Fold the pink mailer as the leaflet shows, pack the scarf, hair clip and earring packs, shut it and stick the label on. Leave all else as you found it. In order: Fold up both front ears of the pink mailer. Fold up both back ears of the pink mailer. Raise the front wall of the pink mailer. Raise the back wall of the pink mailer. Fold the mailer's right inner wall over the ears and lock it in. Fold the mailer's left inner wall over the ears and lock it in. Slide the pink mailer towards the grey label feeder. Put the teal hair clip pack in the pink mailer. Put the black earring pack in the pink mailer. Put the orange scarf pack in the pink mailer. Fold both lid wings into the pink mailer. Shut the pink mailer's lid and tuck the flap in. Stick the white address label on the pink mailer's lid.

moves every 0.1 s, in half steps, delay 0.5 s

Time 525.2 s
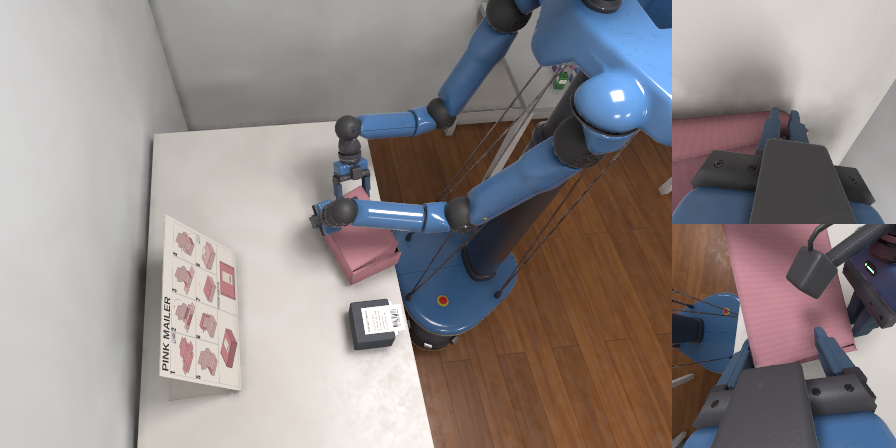C560 R530823456514585449409490459083e596784514 L501834442467587536463453580015e600778419

R504506497501498494500
R503502499501498494500
R504500500 L500498500
R505500498501496494500 L499484488501494498500
R507496499501494494500 L500464473500488500500
R506496501502494492500 L507448465
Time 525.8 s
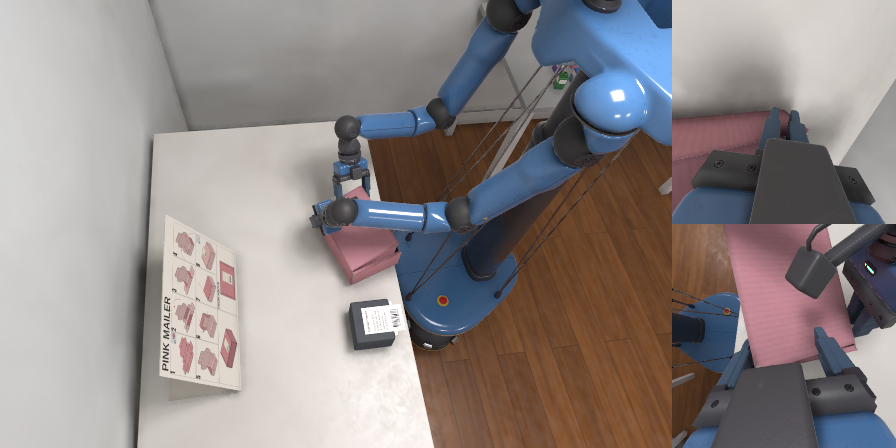C560 R531823456513585449409490459083e596785514 L501834442467587536463453580015e600778419

R506498501503494490500 L517440462496496500500
R504504505509488482500 L530444450484498496500
R503512511513484475500 L538450439474498493500
R500514509511486479500 L541454433472496493500
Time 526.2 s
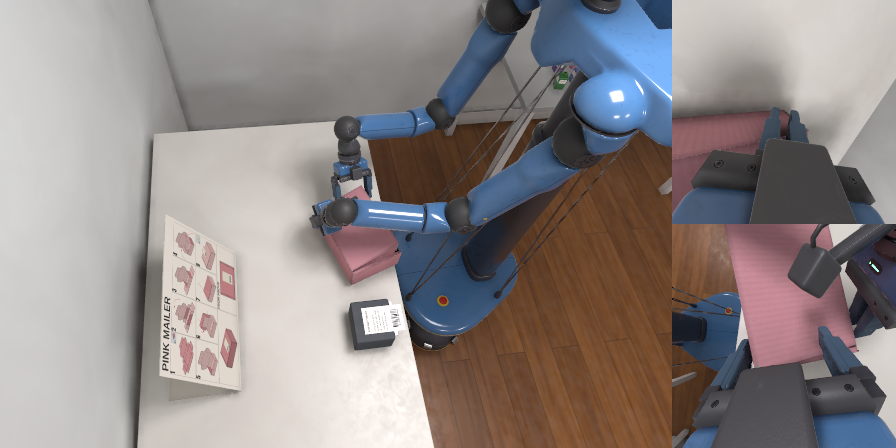C560 R531823456517585450410492457094e595784514 L501831440467588535460453579015e601779418

R499516506508490484500 L540458435472496493500
R499516502 L526474459482498495500
R500516500 L508492488493500496500
R502512501502500501500 L502500501
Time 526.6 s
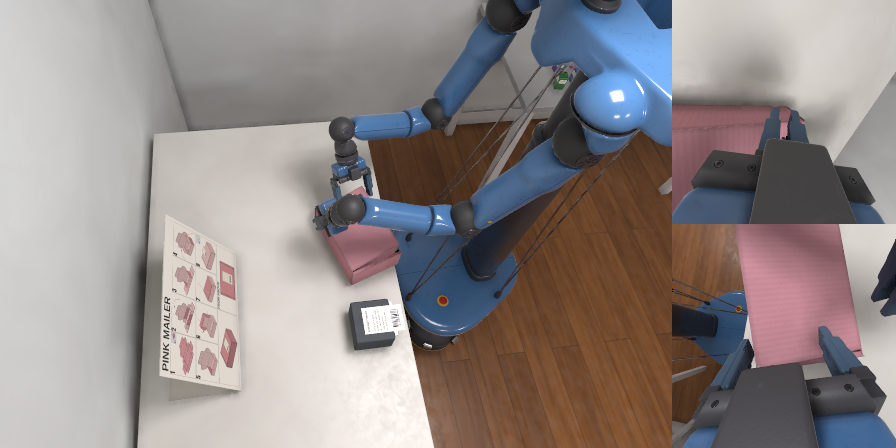C560 R532823456529585456413504450094e587781511 L506819430467590526457460581015e604780417

R502512501503500499500
hold
hold
R502510501
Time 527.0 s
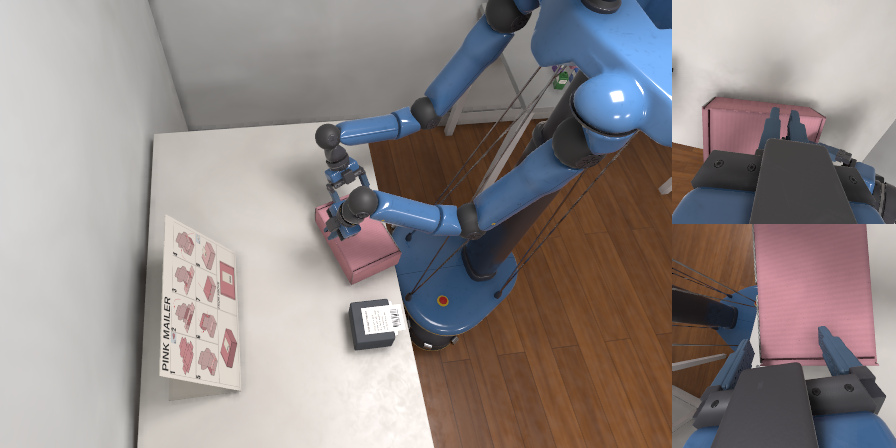C560 R532826457540583461417514445093e583779509 L513811419470595511454475585015e606781416

hold
L496500498
L494502499
hold
hold
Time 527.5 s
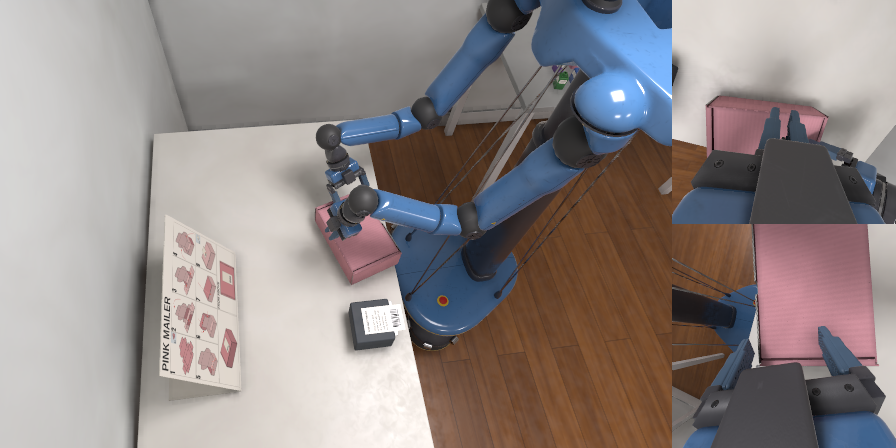C560 R532826457539584461417513445093e583779509 L513811420471595511454476586015e606781416

L498500499
hold
R502504501501502498500 L498500499
R503496499500506500500
R505482498493510505500
R507468495478516511500
R505458494468522515500
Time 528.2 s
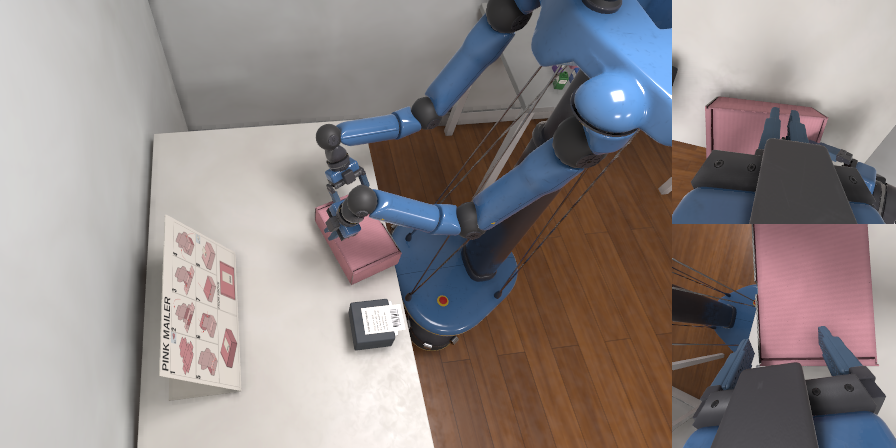C560 R532826457539584461418513445093e583779509 L513812419471595511454476586015e605781416

R505450491460526516500
R504458493467522512500
R502480496484512505500
hold
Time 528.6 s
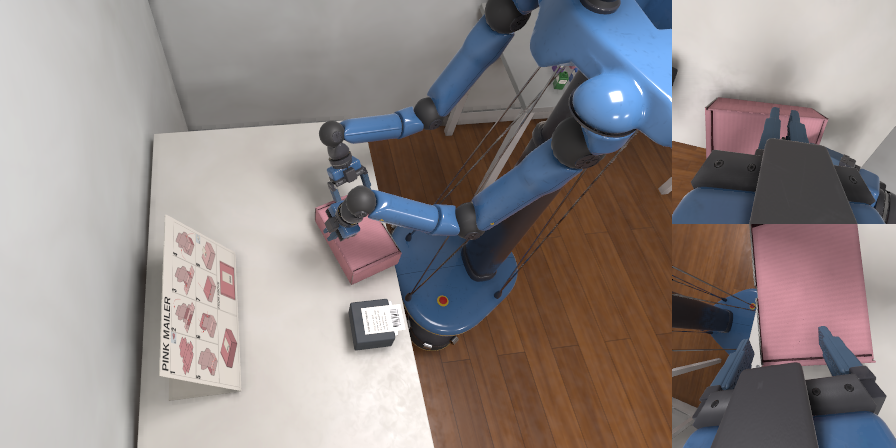C560 R533822457532582452413505451094e589782512 L512812419471595511454476586015e605781416

hold
hold
B499498500
B494492499
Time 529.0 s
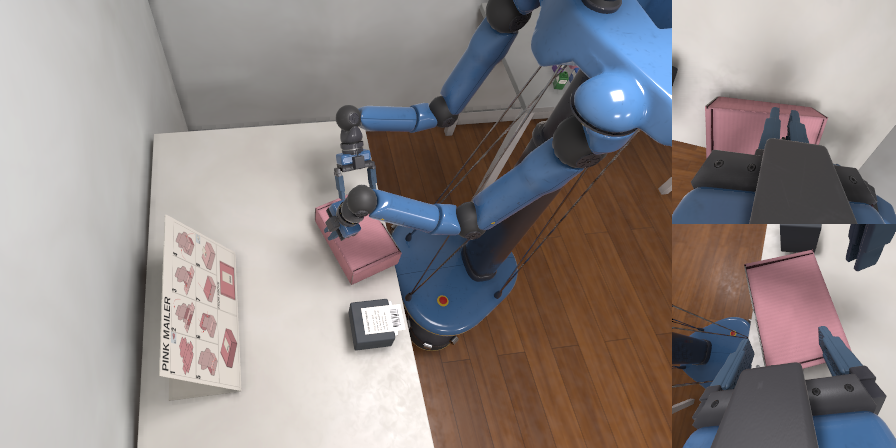C560 R534814456516571432407488465094e600786518 L512811420471595511454476586015e605781416

B486484498
B479476497
B475471496
B472467496
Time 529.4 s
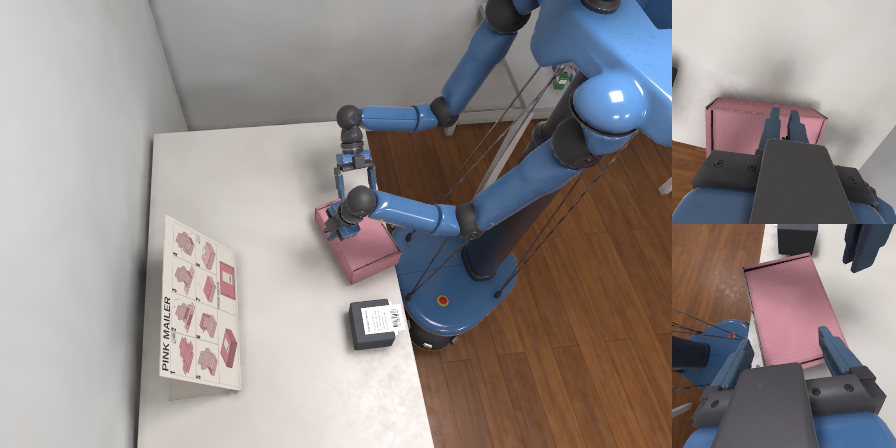C560 R533814455516571432407488465094e600786518 L512812419471595511454476586015e605781417

B470465496
B470466496
B473469496
B477473496
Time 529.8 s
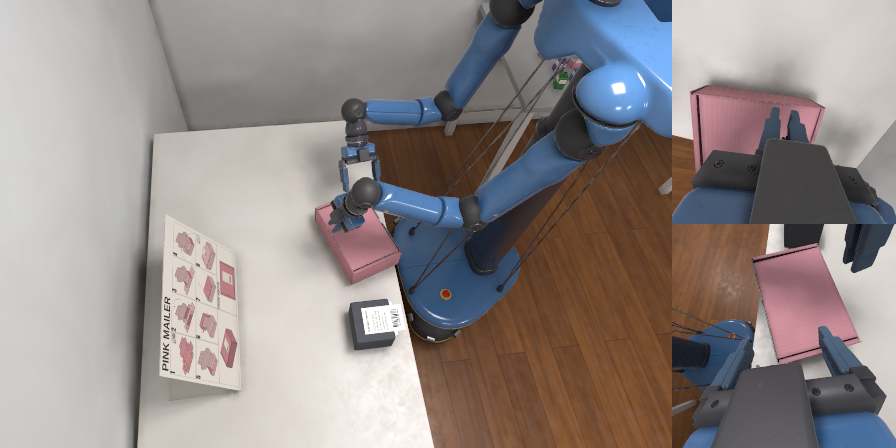C560 R539814467516571432407488466094e606786529 L518812431471595511455476586015e611781428

B483479497
B489487498
R497502496500500500500 B495495500
hold
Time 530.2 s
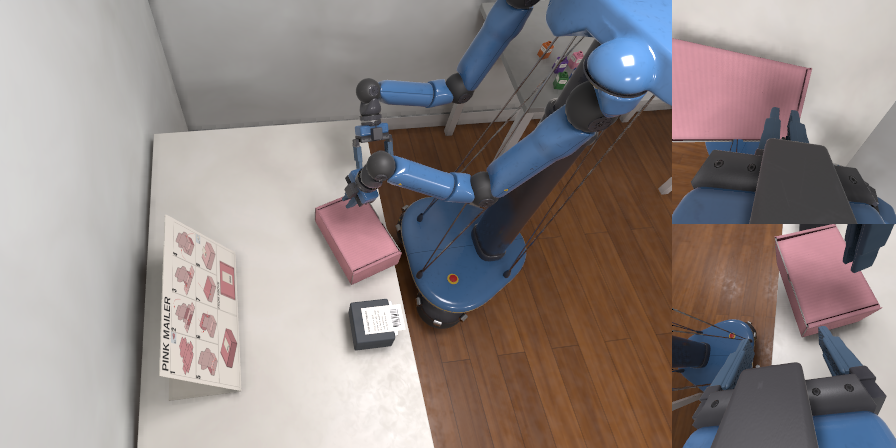C560 R550814487515571431406488467094e617786547 L528811451471595511456476587015e621781446

hold
hold
hold
hold
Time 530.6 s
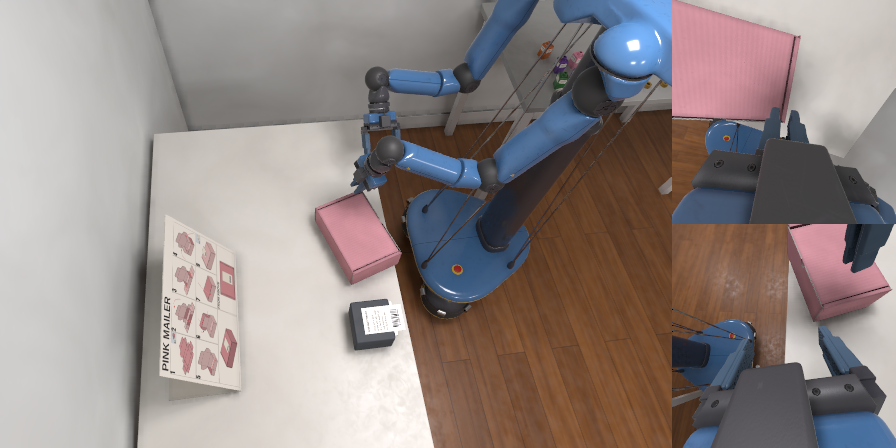C560 R554814496514571431406487468094e622786555 L532811460471595511457476587015e625781454

hold
hold
hold
R499500497
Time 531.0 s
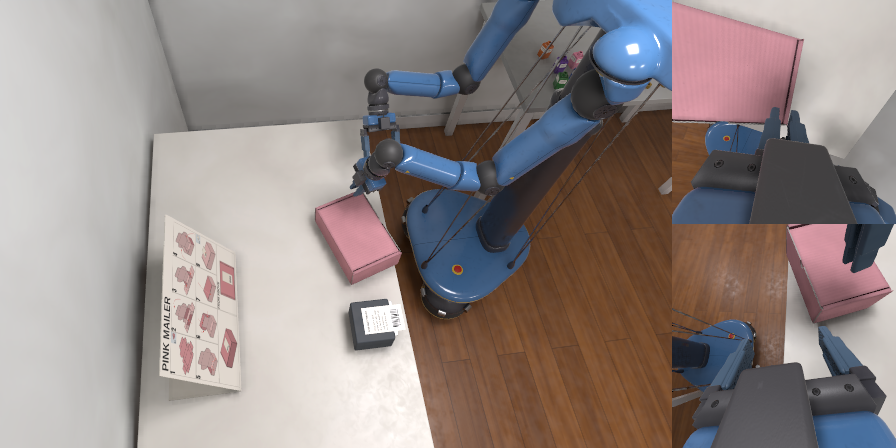C560 R553814494514571431406488468094e621786555 L531812458471595512456476587015e624781453

L503500495502498501516
L524496463507486508500
L547494423513474518500
L558496400516468522500
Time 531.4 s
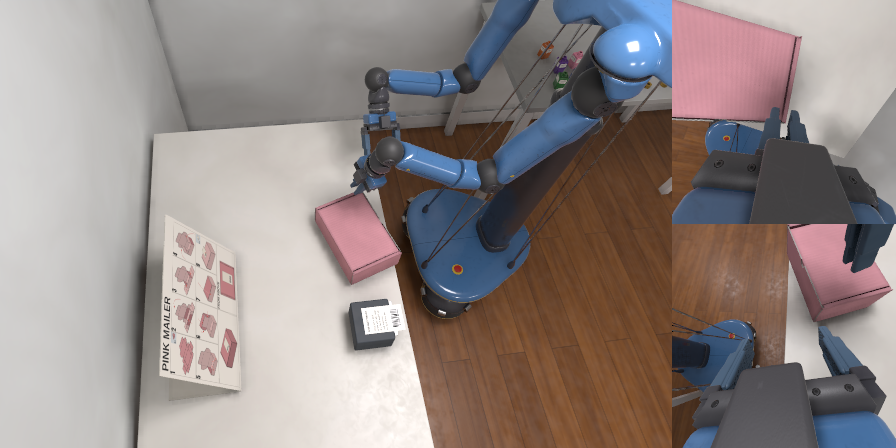C560 R554814495514571431406488468094e622786555 L532812459471595512456476587015e625781453

L558496395519466521500
L558494397519464521500
L557494399516464522500
L557494399516466522500
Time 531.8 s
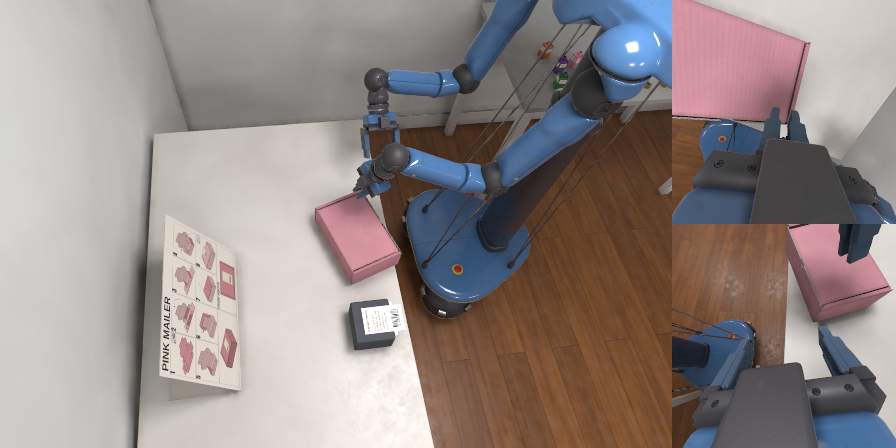C560 R553814495514571431406488468094e621786555 L536811450463592513450468580024e633784451

L557494399516466522500
L558494397516466522500
L558494395517466520500
L557494394517466520500
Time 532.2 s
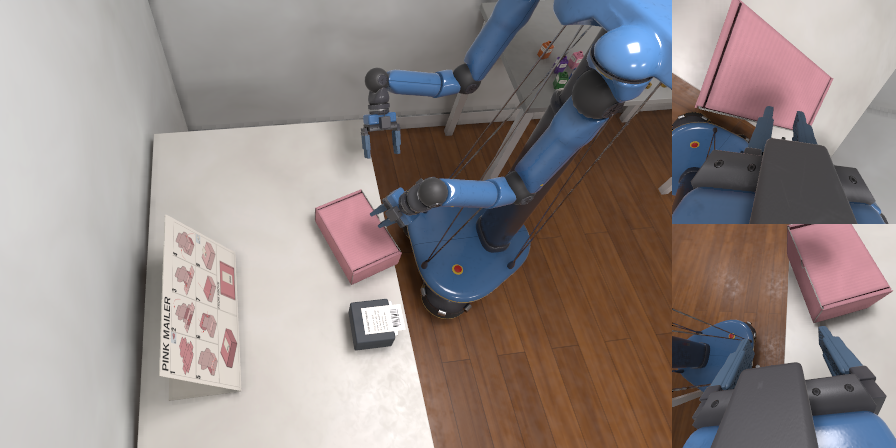C560 R554814494514571431406488468094e622786555 L550810427445582513438449559031e651788450

L557494394516464522500
L558494395517464520500
L559494393519466521500
L559494393516466522500
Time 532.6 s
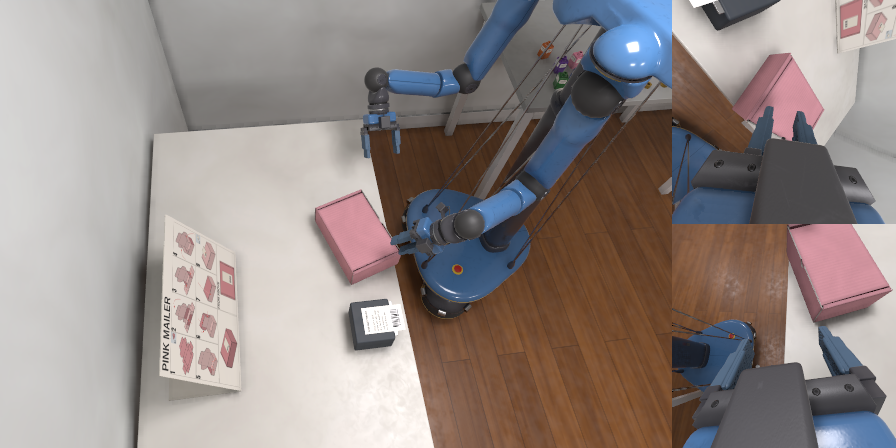C560 R554814495514571431406488468094e621786555 L563808404429571507435432534031e659788453

L558496397515466519500
L537496433511478513500
L512498477
hold
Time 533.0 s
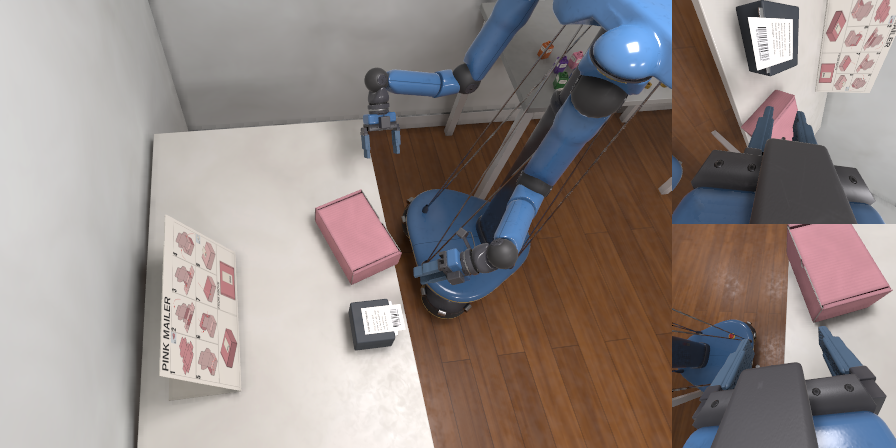C560 R554814495514571431406488468094e622786555 L576807380418557496442419507031e659788453

hold
hold
hold
L502500501
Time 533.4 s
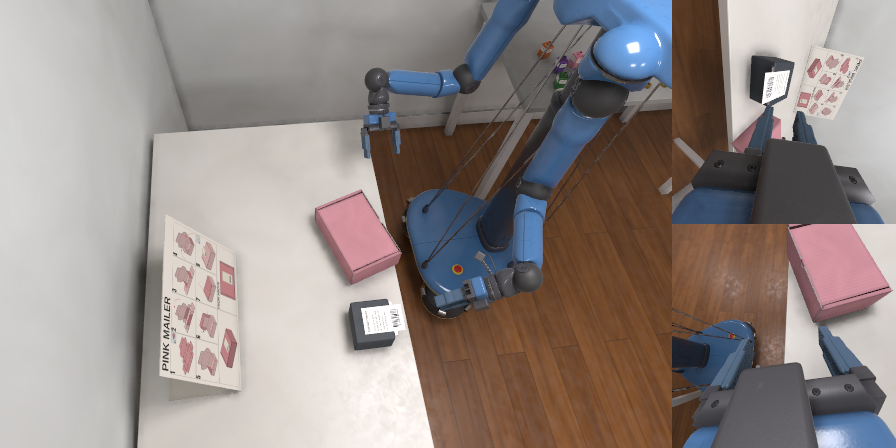C560 R554814494514571431406488468094e622786555 L585806365414550486451413491031e659788449

hold
hold
hold
L486530502496502516500
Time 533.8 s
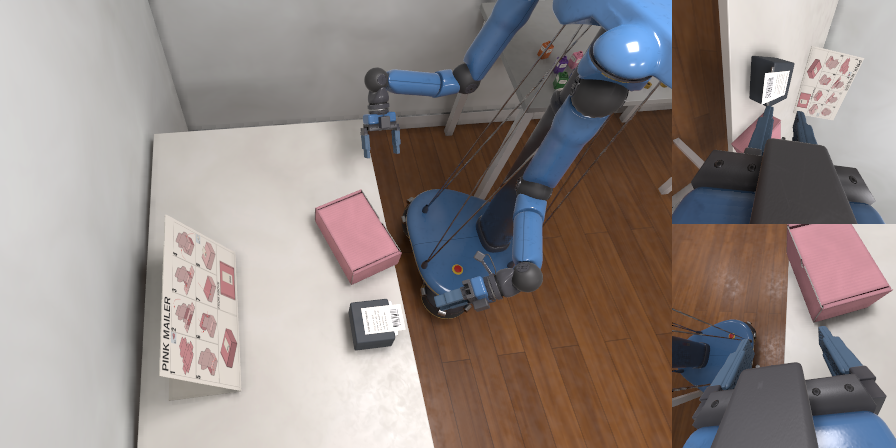C560 R554814495514571431406488468094e622786555 L584806366414550486451413492031e659788449

L473560504494502533500
L470570505495502540500
L473568504493502539500
L472562501494500533500
L467552499496498525500
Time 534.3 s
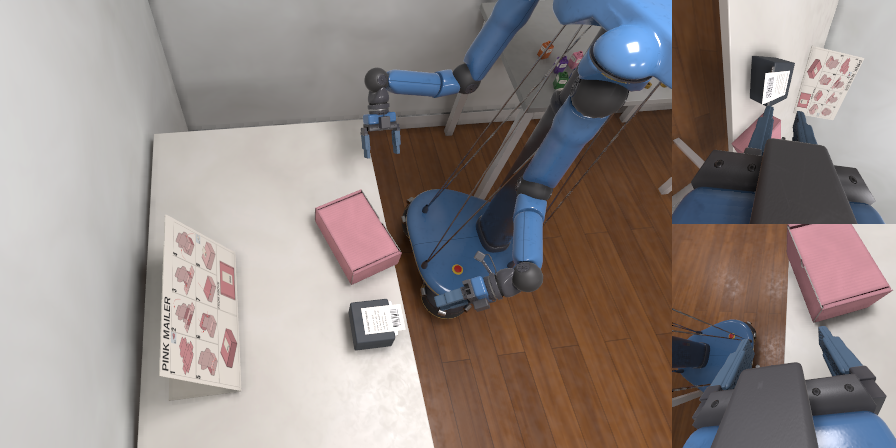C560 R554814494514571431406488468094e622786555 L584806366413548486452412493031e659788450

L456538498498500517500
L449524494
L454512494
L463506497
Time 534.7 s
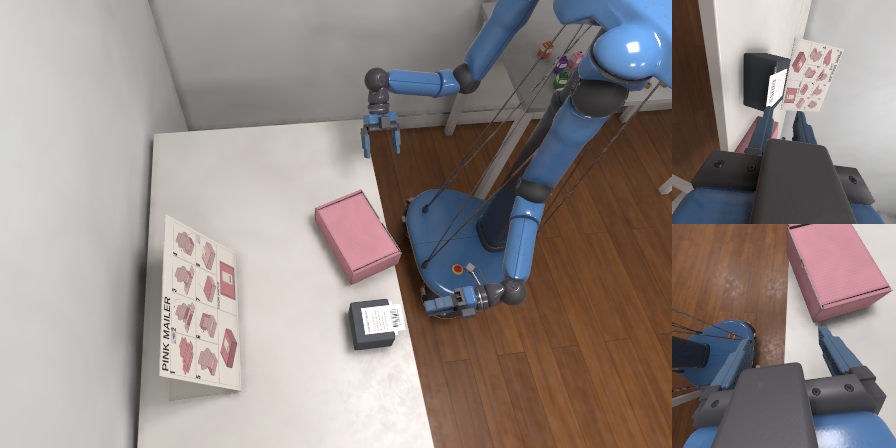C560 R554814494514571431406488468094e622786555 L577822367403521486479402497031e658788447

L470502498
L475500496
L486500497
hold
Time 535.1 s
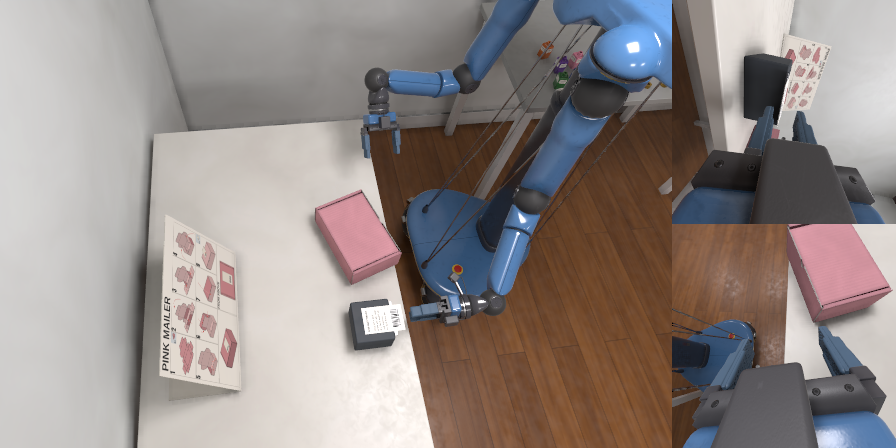C560 R554814494514571431406488468094e622786555 L567829366402510486490401498031e653787439

hold
hold
hold
hold
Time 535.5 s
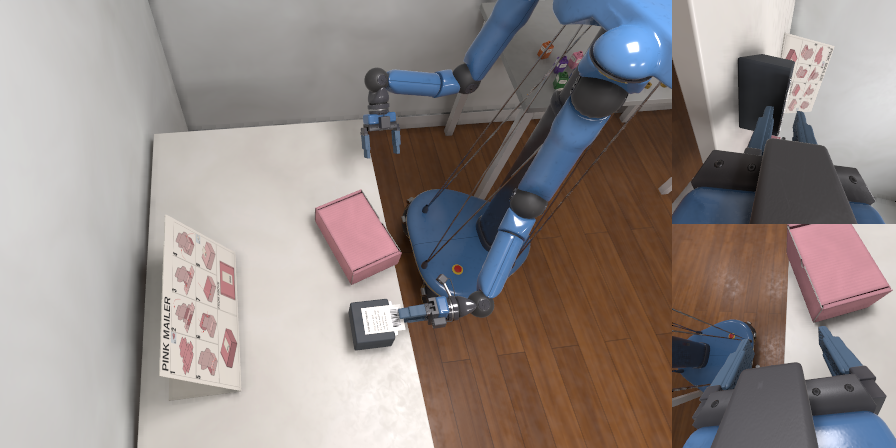C560 R554814494514571431406488468094e622786555 L561830365402511486490401498031e651786436

hold
hold
L503498499500500500470
hold
L500500500
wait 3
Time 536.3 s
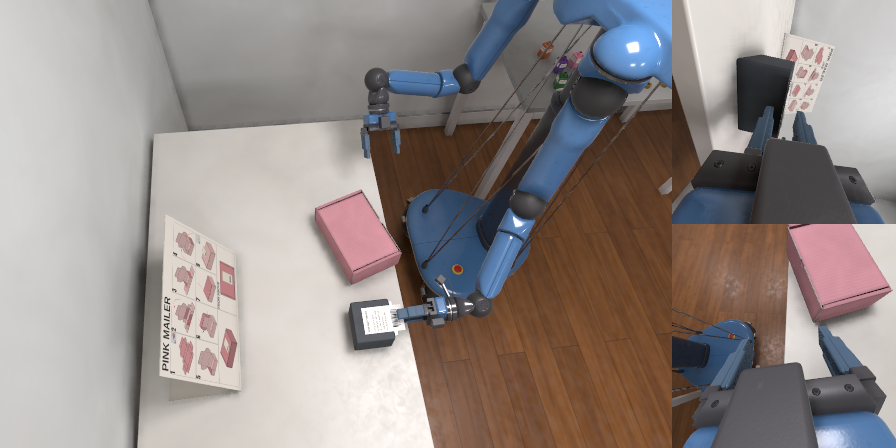C560 R554814494514571431406488468094e622786555 L561830365402511486489401498031e651786436

hold
R500500500
hold
hold
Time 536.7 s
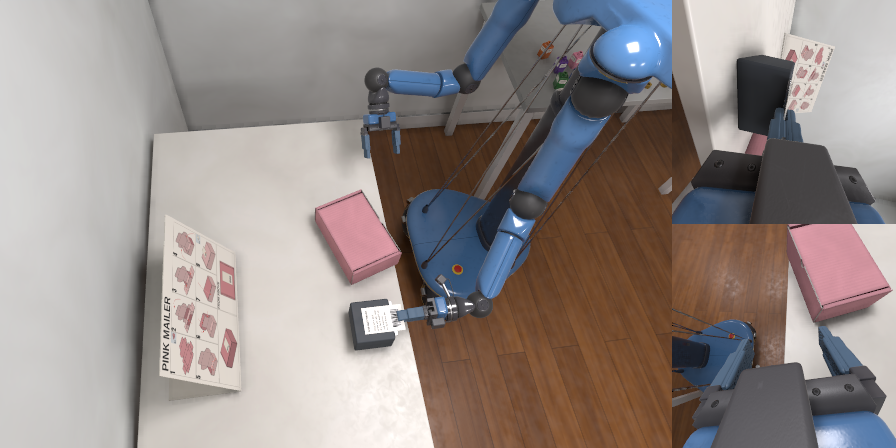C560 R554814495514571431406488468094e622786555 L561830365402510486490401498000e651786436

L508500502
L521500504
L533492506
L542482506
L548474507
L552468509
L554462508
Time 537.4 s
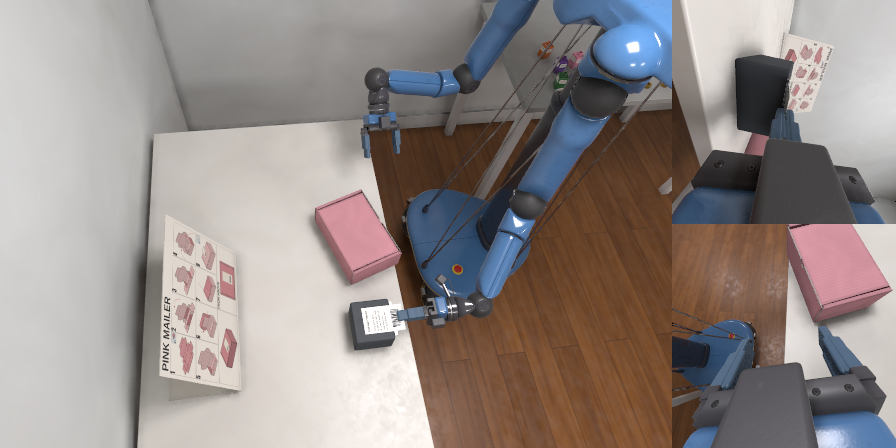C560 R553814495514571431406488468094e622786555 L562830365402511486490401498000e652786437

L554460508
L542470506
L519486503
hold
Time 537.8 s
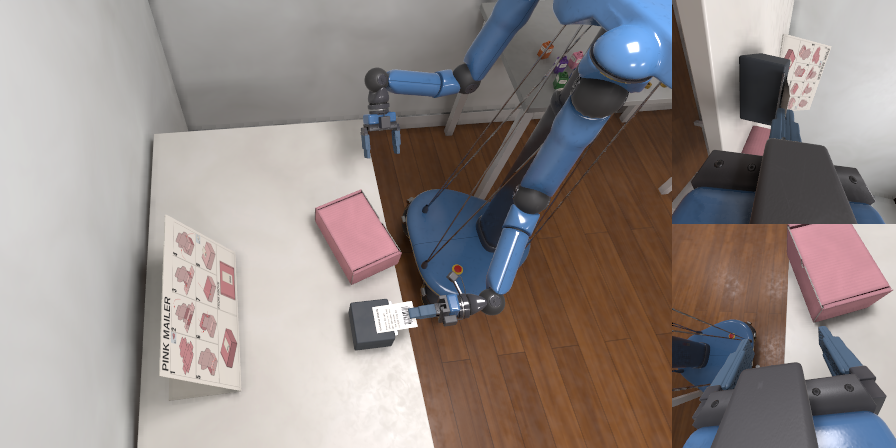C560 R554814495514571431406488468094e622786555 L572825366402511486489401498000e657788445

L500502500
hold
R489484483504506500460 L484478510500498500500
R467458450513516497460 L452440527502492496500
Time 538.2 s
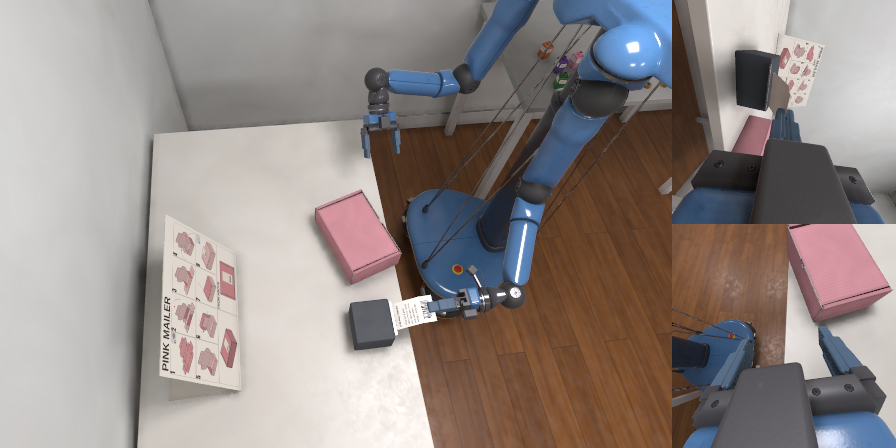C560 R554814495514571431406488468094e622786555 L582818368402511486489401498000e659788450

R452438428518522496460 L430416536503488495500
R446434421518524496500 L424408533501486494500
R446434421518524496460 L425406531500486496500
R448434422518524496460 L430404531501484498500
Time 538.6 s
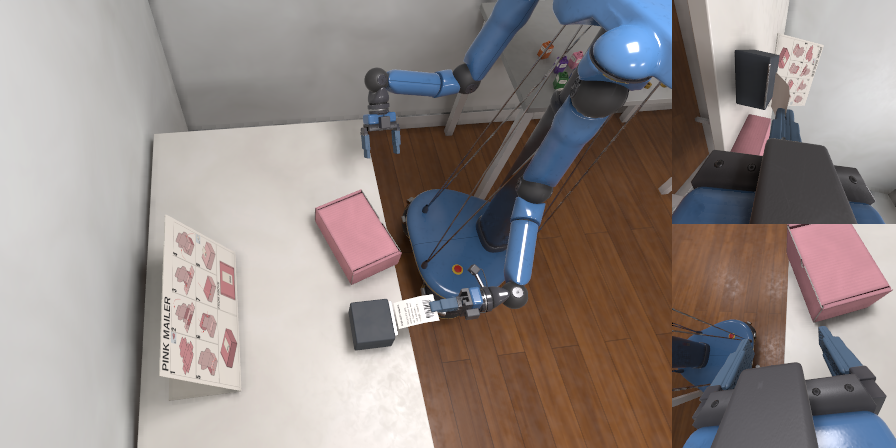C560 R553814494514571431406488468094e621785554 L582818368402511486489401498000e659788451

R453436424517522498460 L441408535500482500500
R458442433517520498460 L452414541499482502500
R460444439515520497460 L459420544499482502500
R460446439513520496462 L463422546499482502500
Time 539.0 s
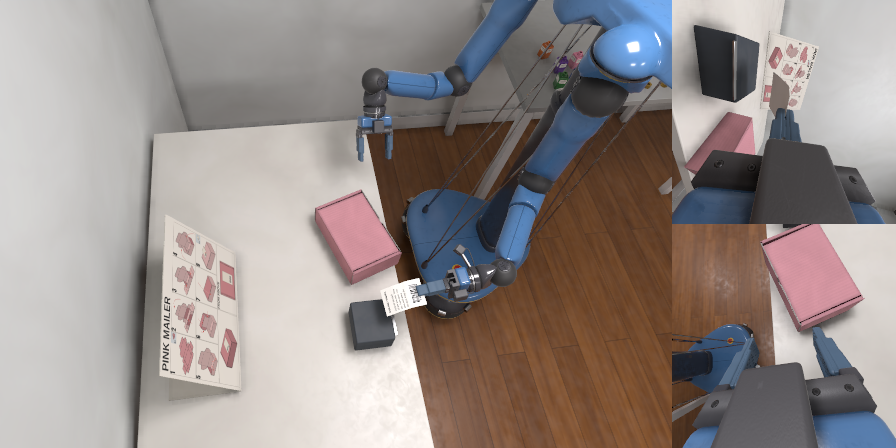C560 R543801478505580440402494483064e606779543 L566799375404516477485401496000e663788459

R460446439514520498500 L465424547499482502500
R457442435516520499500 L473442535499486502500
R453438429517522498500 L488472514501494503500
R465450441513518497500
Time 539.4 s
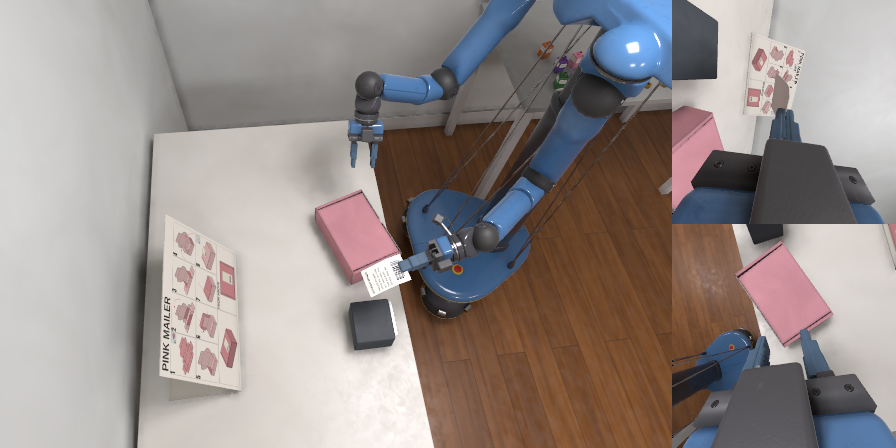C560 R532787462499587451400498499031e593767528 L554780384408516464485401494000e665788458

R485474472505508498500
hold
hold
hold
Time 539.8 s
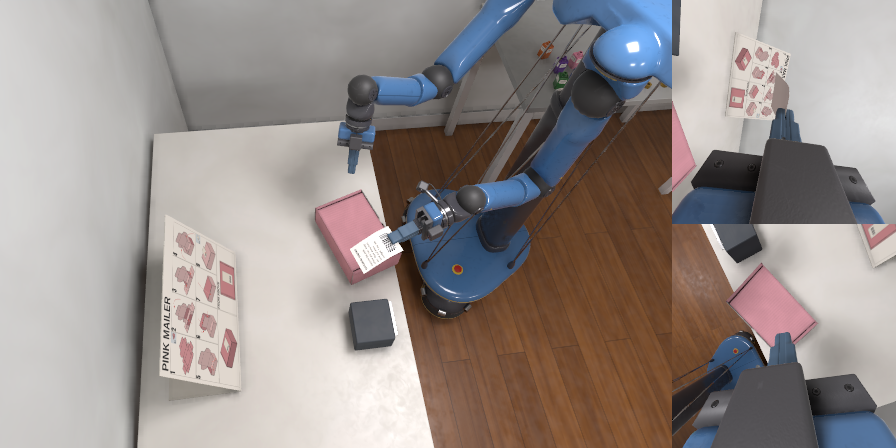C560 R523775448494592462401500515000e583748513 L547765393413514454487401493000e663788456

hold
hold
L501502498
hold
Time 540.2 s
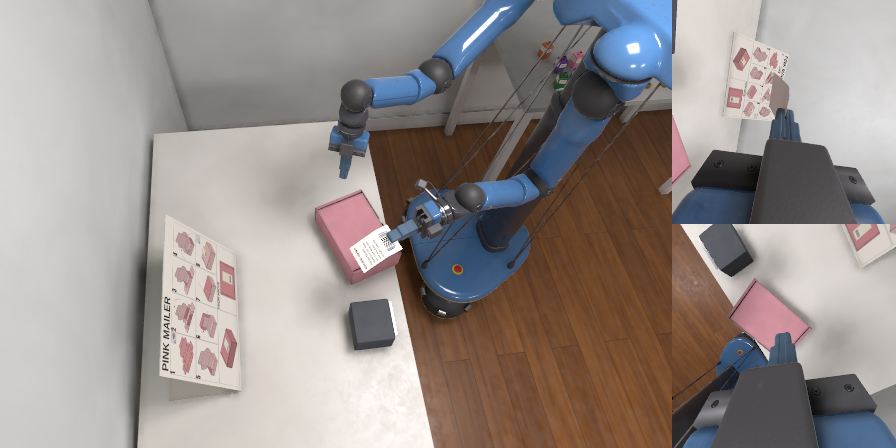C560 R519770442493594467402500521000e581742510 L547765392412514454488401493000e663788456

hold
hold
B501499499
B504498498
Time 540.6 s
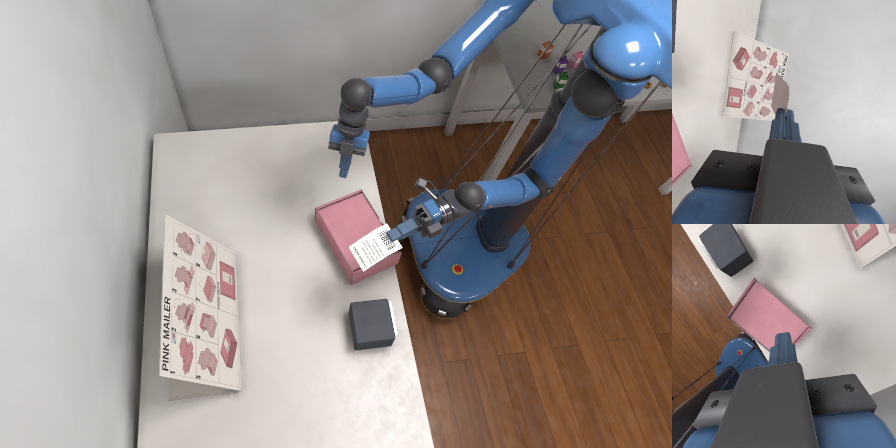C560 R519770442493594466402500521000e581742510 L547765392412514454488401493000e663788456

B505498498
hold
hold
hold
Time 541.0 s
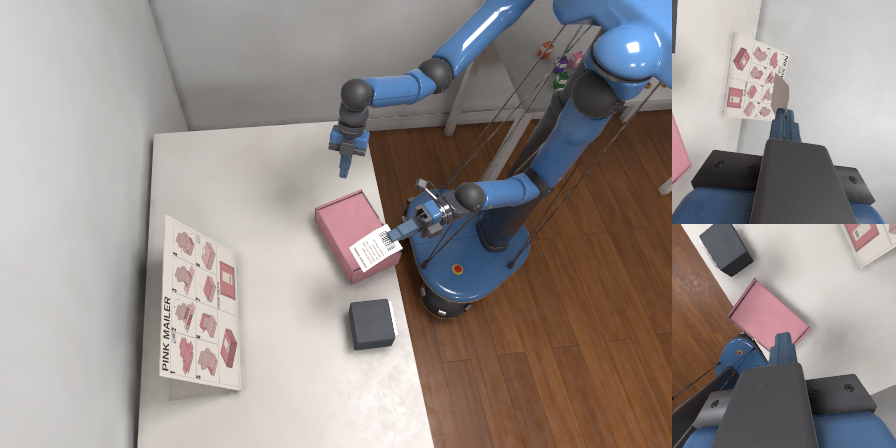C560 R519770442493594466402500521000e581742510 L547766393412514454488401493000e663788456

R505496498
L503498499
hold
hold
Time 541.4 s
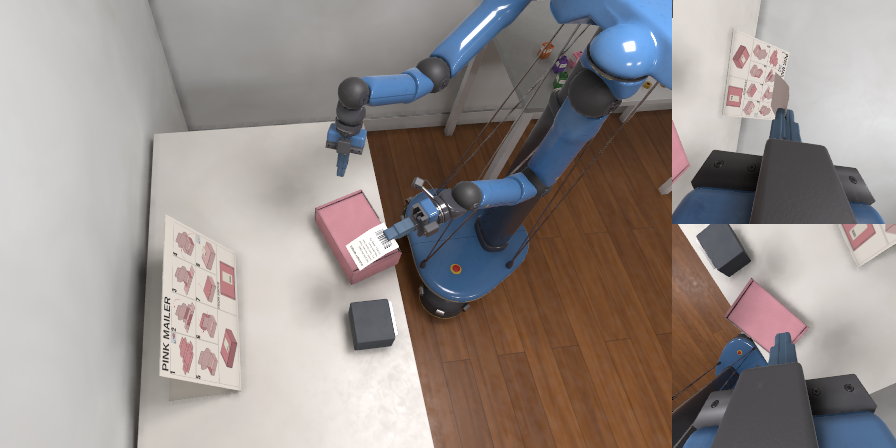C560 R517770443493594466402501521000e580742511 L544766394412514454488401493000e661788456

hold
R500506500e500506500 L500506500e500506500
R503518499e500518500 L502518501e500518500
R503530499e500532500 L502530501e500532500
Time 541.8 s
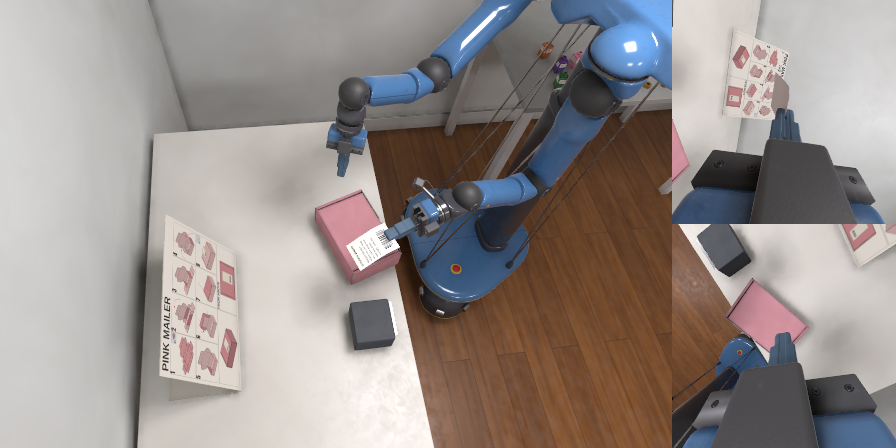C560 R518770443493594466402500521000e580742511 L545765393412514454488401493000e661788456

R500540500e500540500 L500540500e502540501
R499550502e502544501 L500550500e504540502
R499550502e502544501 L500550500e504540502
R500542500e500542500 L500540500e500540500
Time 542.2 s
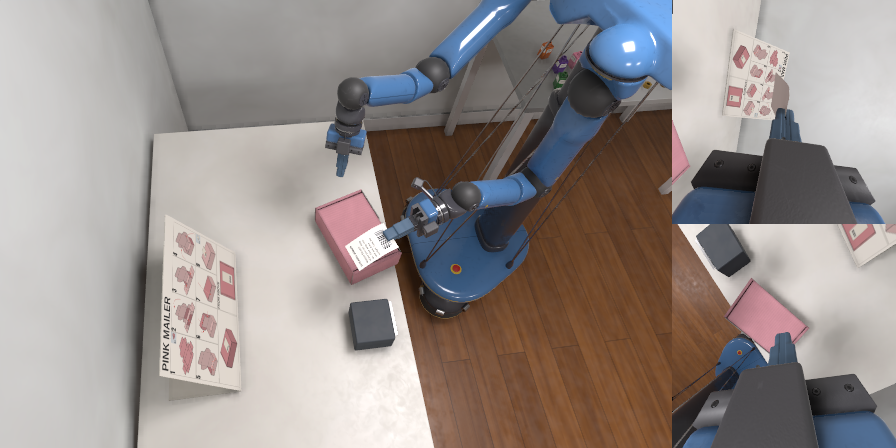C560 R517771443493594466402500521000e580744511 L545767393412514454488401493000e661790456

R500536500e500540500 L502536501e500540500
R502536501e500540500 L502538501e500540500
R502538501e500540500 L500540500e500540500
R500540500e500540500 L500538500e500540500
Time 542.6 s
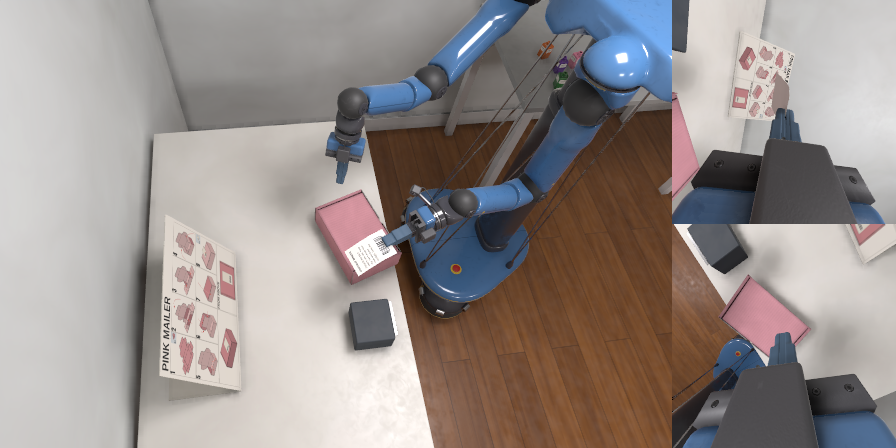C560 R518782443493594467402500521000e580754511 L545777393412514454488401493000e662799456

R500538500e500538500 L500536500e498540499
R500538500e500540500 L500538500e500540500
R500538500e500540500 L500538500e500540500
R500538500e500540500 L500538500e500540500
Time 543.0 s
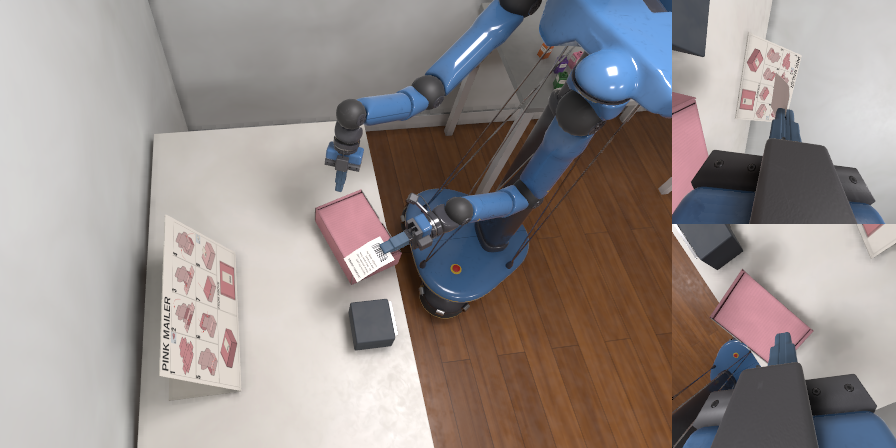C560 R518790443493594466402500521000e580763511 L545786393412514454488401493000e662808456

R500536500e500538500 L500536500e500540500
R500532500e498536499 L500532500e498540499
R502522501e498530499 L502520501e496534498
L502508501
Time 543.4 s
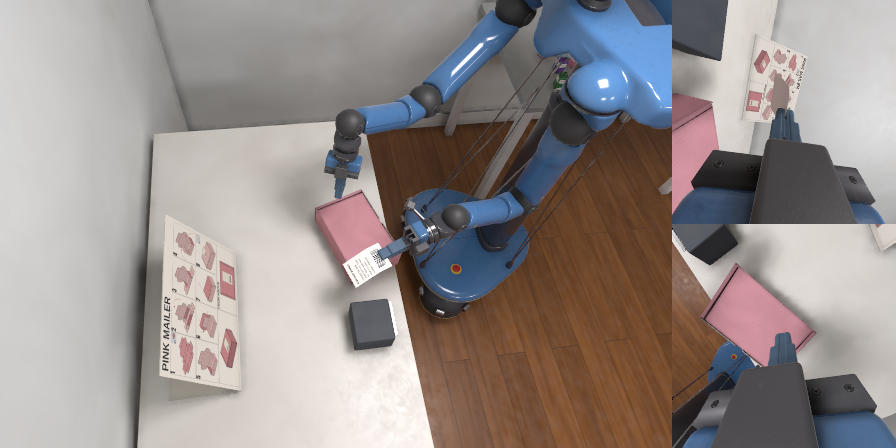C560 R517799443493594466402500521000e580772511 L545795393412514454488401493000e662817456

hold
hold
hold
hold
